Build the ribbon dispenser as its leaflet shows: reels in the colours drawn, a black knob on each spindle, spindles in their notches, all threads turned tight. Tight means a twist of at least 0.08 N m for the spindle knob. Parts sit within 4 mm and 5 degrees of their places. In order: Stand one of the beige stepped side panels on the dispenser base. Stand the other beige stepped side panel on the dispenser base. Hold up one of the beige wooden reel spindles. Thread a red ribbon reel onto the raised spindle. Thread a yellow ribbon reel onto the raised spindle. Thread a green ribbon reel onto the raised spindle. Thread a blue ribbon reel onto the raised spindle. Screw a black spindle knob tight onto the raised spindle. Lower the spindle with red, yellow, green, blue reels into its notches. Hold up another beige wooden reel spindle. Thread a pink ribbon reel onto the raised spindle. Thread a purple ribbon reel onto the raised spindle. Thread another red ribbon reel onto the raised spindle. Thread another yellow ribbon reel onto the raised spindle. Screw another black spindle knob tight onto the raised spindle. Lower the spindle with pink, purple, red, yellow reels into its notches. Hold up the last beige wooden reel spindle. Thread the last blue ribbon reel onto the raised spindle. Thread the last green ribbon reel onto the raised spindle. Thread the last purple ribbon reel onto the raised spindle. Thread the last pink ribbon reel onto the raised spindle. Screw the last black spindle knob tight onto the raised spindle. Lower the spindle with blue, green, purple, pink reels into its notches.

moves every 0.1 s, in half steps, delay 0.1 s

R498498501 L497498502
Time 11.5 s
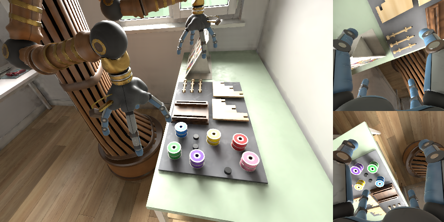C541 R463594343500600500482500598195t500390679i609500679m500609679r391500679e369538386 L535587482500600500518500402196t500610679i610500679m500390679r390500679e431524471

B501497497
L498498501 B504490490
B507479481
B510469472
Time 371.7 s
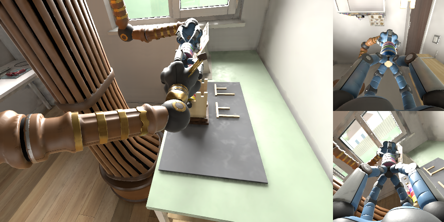C541 R508564389517498598512599500021t500481679i521500678m500522679r480500679e407525283 L515563429482502402570571489016t500517678i517500679m500482678r482500679e427565523

Lt499484490
L498498502t499485491r523500486
hold
R498498502502500516500e506498497
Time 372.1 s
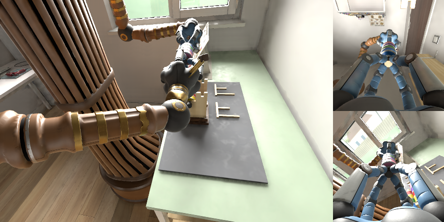C541 R508564389517498598510599500021t500481679i521500678m500522679r480500679e407525283 L515563429482502402570571489016t500517678i518500679m500482678r482500679e426565523

R496498503508498543500e504498497
R496498503509498557500e500504502
R498498502509500557500e502500500
R498498502509500553500e504498497
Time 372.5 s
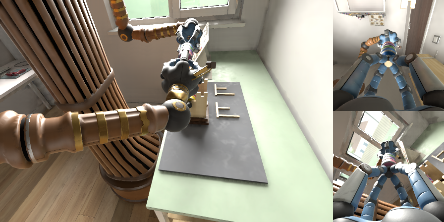C541 R508564389517498598473596507021t500481679i521499678m501522679r480500679e408524282 L515563429482502402570571489016t500517678i517500679m500482678r482500679e427566523

R498500502508500547500e502500500
R498500502507500541500t500505497i493502496m498492496r506497497e502502502
R498498502507500537500t500504498i494503497m497494497r504497498e499504504
R498498502506500529500m496493497
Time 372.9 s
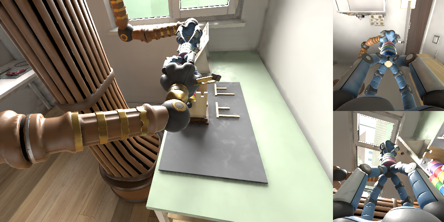C541 R508564389517498598443581512021t500482678i521499678m502522679r480501679e407525283 L515563429482502402570571489016t500517678i517499678m500482678r482500679e427565523

R498498502503500522500i494504497r505497498e506498497
R498498502502500514500m495493496
Ri493504497m495492496r507496497
Rt501505497i493503496m495491495r508496496
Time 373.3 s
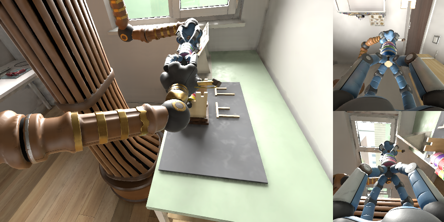C541 R508564389518498598434574513021t500481679i520499678m501522679r480501679e408524282 L515563429482502402570571489016t500517678i517499678m500482678r482501679e427566523

Rt501506497i492503496 Lt499484491r524498486
Lt499484491
R498498502501500506500m495491496 Lt499485491
R498498502502498514500e504498499 Lt499484490i477503486
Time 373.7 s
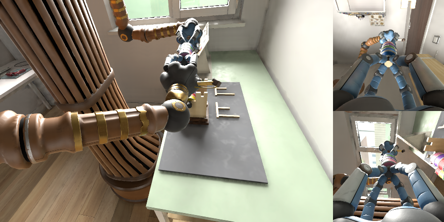C541 R508564389518498598433573514020t500481678i520499678m501521678r480500679e408524282 L515563429482502402570571489016t500517678i517499678m500482678r482500679e427566523

R498498502502498516500e501504504 Lt499484490r524498485
R498498502502500514500e495508507 Lt499484490
R496500503501500510500 Lt499485491
Lt499485491
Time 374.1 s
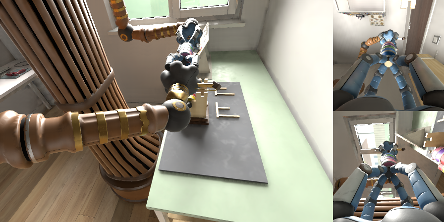C541 R508564389517498598426566514021t500481678i520499678m501522679r480500679e407525283 L515563429482502402570571489016t500517678i517499678m500482678r482500679e427565523

Lt499485491
Lt499485491
R498498502i493504497m496491495r508496496 Lt499485491
Rt500503499i497502499m498496498r504498498 Lt499485491
R498500502t500499500i500499500m500501500r499500500 Lt499485491
Ri501500500 Lt499485491
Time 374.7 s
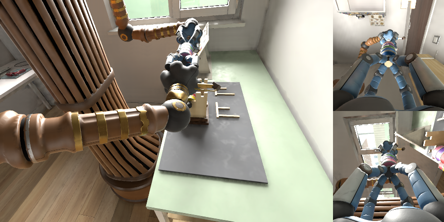C541 R508564389517498599426566514022t500481679i521499678m501522679r479500679e407525283 L515563429482502402570571489016t500517678i517500678m500482678r482500679e427565523

Rt500498500i502500500m500501500r498500500 Lt499485491
Rt500498500m499502500r498500500 Lt499485491
Rt500497500i503501500m499503500r497500500 Lt499485491
Rt500490500i509501500m499509500r491500500 Lt499485491
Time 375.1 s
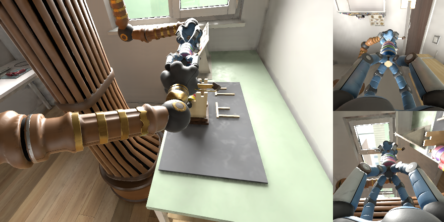C541 R508564389517498599426566514027t500478679i523499678m501525679r477500679e407525283 L515563429482502402570571489016t500517678i518501679m501482678r483499679e427565523

Rt500485500i515501500m499513500r486500500 Lt499485491
Rt500485500i516500500m500514500r485500500 Lt499485491r524500485
Rt500490500i510500501m500509500 Lt499485491m500522487
Rm500504500 Lt499485491
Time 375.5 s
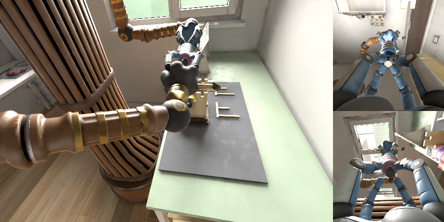C541 R508564389517498599426566514057t500462679i539500678m500539679r462500679e407525283 L515563429482502402570571489016t500517678i518501679m501482678r483499679e427565523

hold
R498500502 Lt499485491i477501486
R498504502
R498506502
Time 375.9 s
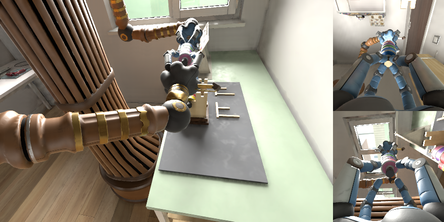C541 R508565389517498599426566514060t500460679i540500679m500540679r460500679e408525283 L515563429482502402570571489016t500517678i518501679m501482679r483499679e427565523

Lt499485491i477500486m499522487r523501485
hold
hold
Rt500499500i501500500m500501500r499500500
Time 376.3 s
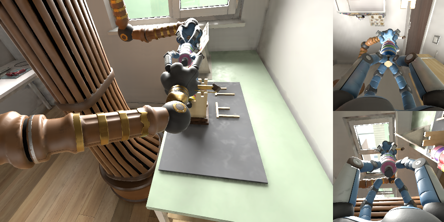C541 R508565389517498599426566514060t500460679i540500679m500540679r460500679e408525283 L515563429482502402570571489016t500517678i518500679m501482679r483499678e427565523

Rt500488504i517500504m500512504r483500504
Rt500469506i552500505m500535506r448500505
Rt500448503i583500492m500555502r417500492
Rt500444497i576500483m500554497r424500483
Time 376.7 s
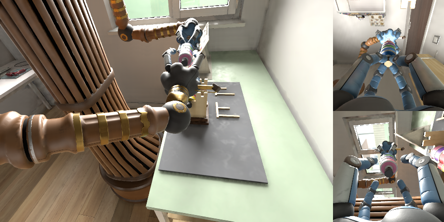C541 R508565389517498599426566514122t500429685i587500685m500571685r413500685e408525283 L515563429482502402570571489016t500517678i518500679m501482679r483499678e427565523

Rt500462494i559500472m500539493r442500472
Rt500482495m500520495r473500482
Rt500494498i514500489r486500489
Ri505500496r494500495 Lt499485492i477500487m499522487r523502486
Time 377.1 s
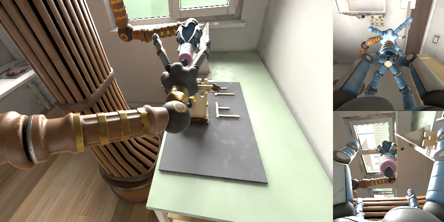C541 R508565389517498599426566514195t500391679i644500659m500609679r358500660e408525283 L515563429482502402570571489016t500517678i518500679m501482679r483499678e427565523

hold
hold
R498498502492502457500t500509500m500494500
R498498502485502413500t500513500m500489500
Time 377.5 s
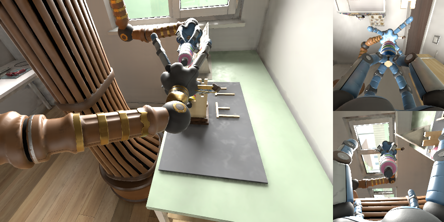C541 R508565389517498598435575513195t500392679i646500658m500608679r355500658e406528285 L515563429482502402570571489016t500517678i518500679m501482679r483500679e427565523

R496498503483502399500m500488500
R496498503483502401500t500508500m500489500
R499498504483502401500t500506500m500489500
R501498504481502402500t500505500m500489500e483544553 Lt499485491i477499486m498522487
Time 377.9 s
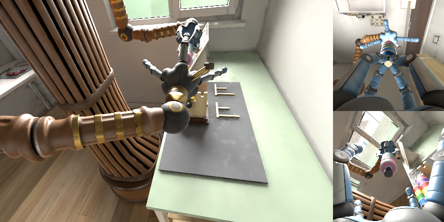C541 R508565389518498598507600501168t500406679i646500658m500593679r355500658e397540299 L515563429482502402570571489016t500517678i518500679m501482679r483500679e427565523

R500500502482502406500t500505500m500489500e489530540
R498498502484500411500t500507500m500489500e500514518
R499496506484490440500t500508500m500489500e531486474
R501492510481480476500t500508500m500489500e564458435
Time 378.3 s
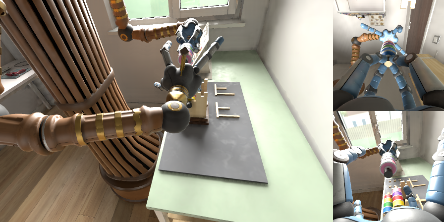C541 R508565390515500599565576490146t500414679i646500658m500579679r355500658e398543301 L515563429482502402570571489016t500517678i518500679m500482679r482500679e427566523

R506488513475472495500t500508500m500489500e589446426
R506486517471468498500t500508500m500488500e605448436
R505486522471466498500t500508500m500488500e609454454
R503484522471464498500t500508500m500488500e607460470
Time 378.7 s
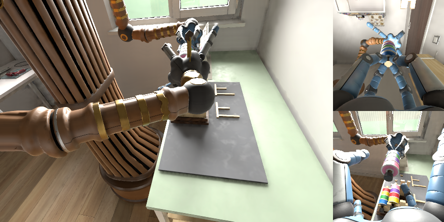C541 R509563393491520598570571492122t500424679i646500658m500566679r355500658e419532288 L515563428482502402570571489016t500517678i518500679m500482679r482500679e427566523

R503484522469466496500t500508500m500495500
R505486522469466494500t500510500m500495500
R505486524469468492500t500512500m500496500
R503486524467470492500t500512500
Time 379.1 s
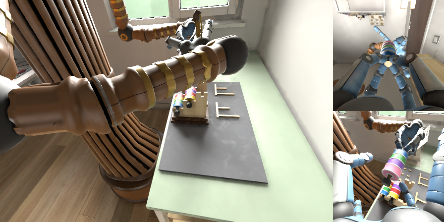C541 R509561397468542585574567494103t500436679i646500658m500558679r355500658e444520283 L515563429482502402570571489016t500517678i518500679m500482679r482500679e426565523

R501486524464476489500t500502499m500494499r500500501
R501486526461480483500t500502500m500499500r499500500
R499486526461486479500t500503500
R499488524463490477500e581416502
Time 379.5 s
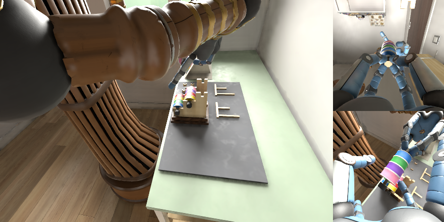C541 R510560401463568563582555489094t500442679i646500658m500555679r354500657e465503282 L515563429482502402570571489016t500517678i518500679m500482679r482500679e426565523

R499490524464492474500e578418508
R499492524462494473500e577424518
R497496523462494473500e579430530
R497500521464492472500e580434540
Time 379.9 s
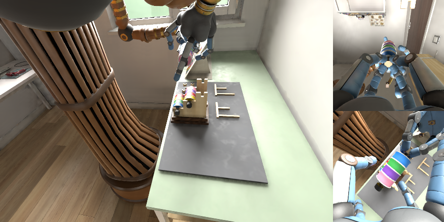C541 R511559405475589538592534481092t500444679i646500658m500556679r356500659e482486286 L515563429482502402570571489016t500517678i518500679m500482679r482500679e426565523

R496506519466492470500e579440550
R496512519466490470500
R496512517470492472500
R498510512475494475500
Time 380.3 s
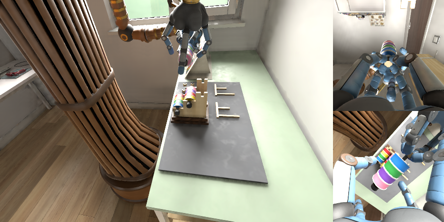C541 R512562408494599513598508482092t500444679i646500658m500556679r356500659e499475298 L515563429482502402570571489016t500517678i518500679m500482679r482500679e426566523

R497506506484496484500
Lt499485491m499523486
hold
hold
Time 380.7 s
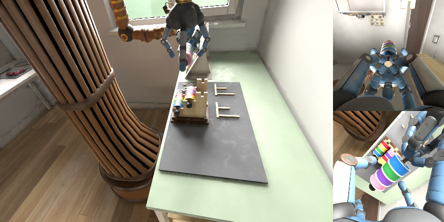C541 R512563409501600506599500483092t500444679i646500658m500556679r356500659e504473303 L515563429482502402570571489016t500517678i518500679m500482679r482500679e426566523

hold
hold
Rt500505500m500495500
Rt500511500m500489500
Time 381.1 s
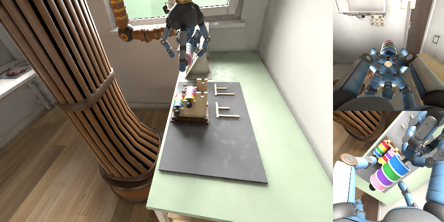C541 R512563409501600506599500483090t500445679i646500658m500555679r356500659e504473303 L515563429482502402570571489016t500517678i518500679m500482679r482500679e426566523

Rt500513500m500487500
Rt500513500m500487500
Rt500513500m500487500
Rt500502499m500497499
